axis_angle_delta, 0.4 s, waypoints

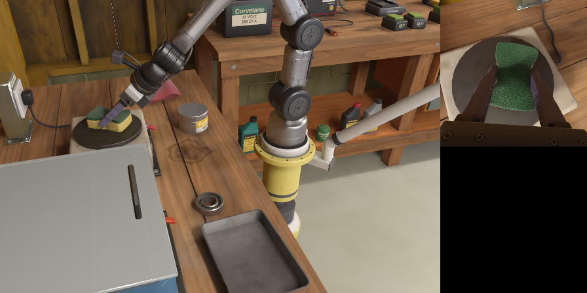R 317 -349 112, 25 -66 -70, -93 -36 0, 47. Camera 883 342 590, -70 -45 -56, -54 84 0

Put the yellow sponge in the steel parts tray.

position: 5.1 1.9 0.8; rotation: 0.70 -0.12 -0.71 0.5; gripper: 4.6
